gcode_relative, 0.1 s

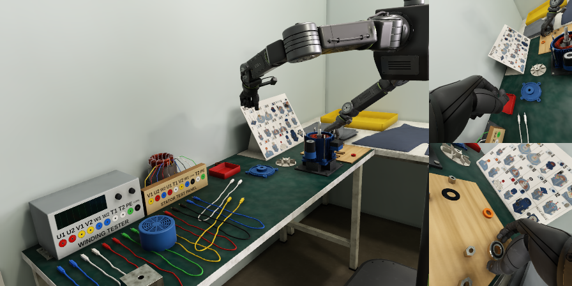R 511 -344 20, 0 0 -100, 90 43 0, 45, tips 13 11 104, 19 68 105, 5 68 105, -9 34 56, -18 33 50. L 508 321 322, 0 1 -100, -75 66 0, 0, tips 29 -54 86, 18 -35 54, 5 -34 53, -9 -32 50, -18 -31 46. Base. Camera -338 1377 627, 68 -67 -29, -72 -69 -8

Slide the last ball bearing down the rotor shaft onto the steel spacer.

T1 G91 G1 X0.0 Y0.0 Z0.0 A0.0 B0.0 C0.0 S36.2
T1 M100 (thumb) 0.0 3.0 0.0
T1 M100 (index) 0.0 -2.0 0.0
T1 M100 (middle) 0.0 -2.0 0.0
